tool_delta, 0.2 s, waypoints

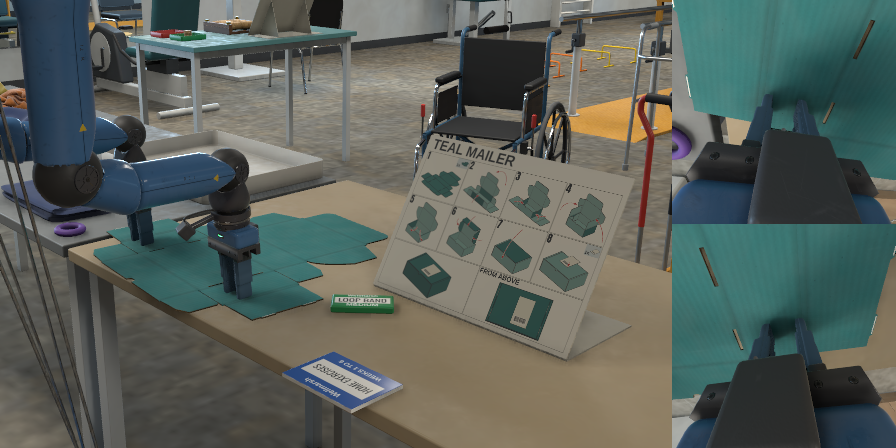R -176 623 1525, 5 100 4, 65 0 -76, 30. L -405 623 1807, 6 100 5, 64 0 -77, 30. Base. Camera 639, 0 31 95, 100 0 0

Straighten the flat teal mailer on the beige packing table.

R503505504500500496501 L482505504500499494500 B500500500
